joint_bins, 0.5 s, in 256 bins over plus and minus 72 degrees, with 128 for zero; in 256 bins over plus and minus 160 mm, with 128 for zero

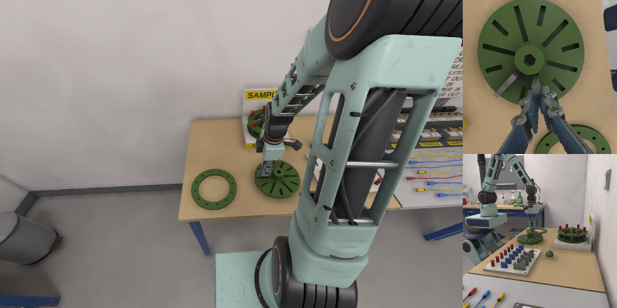R joints 10 20 6 128 -4 33 90, 399 -30 875, 0 0 -100, -100 2 0, 7. Torso joints 330. Base. Camera -2 130 1462, 65 -4 -76, -6 -100 0

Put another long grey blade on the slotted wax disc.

127 131 127 128 127 124 129 0 128 128 128 128
